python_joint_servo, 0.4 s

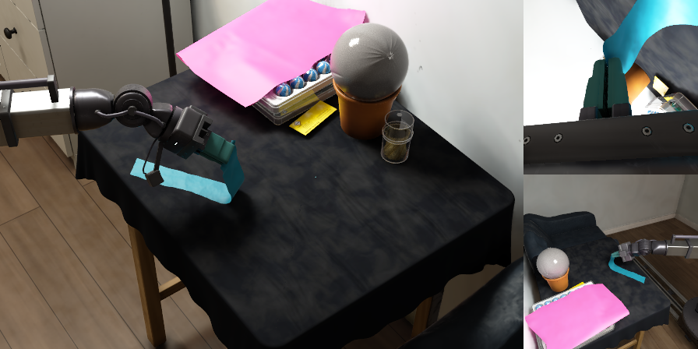R joints 29 84 84 -28 -34 -36, 659 -389 105, 60 -63 -49, -6 58 -81, 1. Torso joints 445. Camera 56 -1354 1199, 41 57 -71, 81 -59 -1
arm.servo_j([0.503, 0.084, 0.084, -0.489, -0.588, -0.636])
arm.gripper.move(0.001)
torso.move(0.445)

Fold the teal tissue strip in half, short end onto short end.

arm.servo_j([0.455, 0.041, 0.041, -0.341, -0.567, -0.868])
arm.gripper.move(0.000)
